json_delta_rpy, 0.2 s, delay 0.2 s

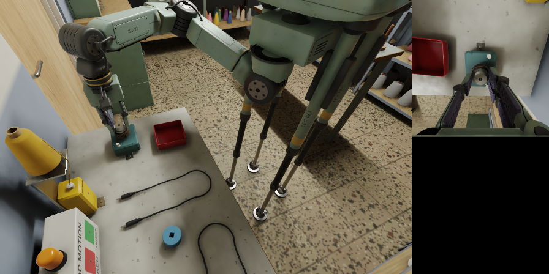R 669 -199 96, 0 0 -100, 96 -28 0, 33. Base. Camera 751 318 530, -43 -51 -74, -77 64 1

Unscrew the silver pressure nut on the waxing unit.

{"arm": {"rotation": {"roll": 0.2, "pitch": 0.0, "yaw": -23.5}}}
